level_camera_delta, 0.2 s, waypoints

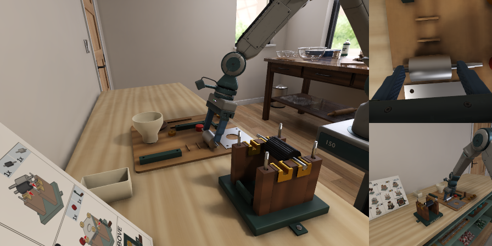R 74 291 600, -31 95 -8, -28 -1 96, 78. Base. Camera 342, -2 39 92, 100 6 0

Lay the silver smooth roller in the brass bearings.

R500502500500500500500
